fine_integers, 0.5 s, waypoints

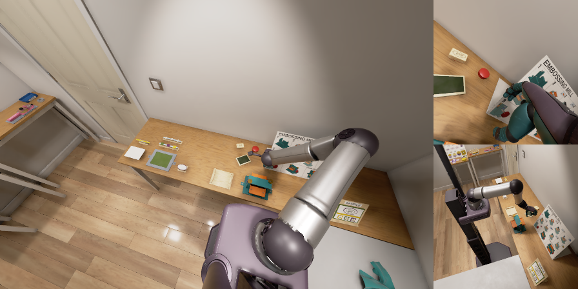R 537 -11 947, -2 -15 -99, 99 -12 0, 67, tips 15 6 124, 24 88 125, 6 88 125, -10 40 66, -21 39 60. Base. Camera 11 173 1820, 53 16 -83, 28 -96 0
53679,-1134,94726,22714,20118,-1792,6686,1476,579,12414,2351,8777,12509,640,8752,12535,-974,4017,6581,-2144,3881,5950,0,0,0

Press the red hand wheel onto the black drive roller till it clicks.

69413,5123,85786,14164,24194,-2698,6691,1487,604,12415,2344,8815,12489,637,8771,12537,-977,4007,6577,-2089,3886,5924,0,6,0
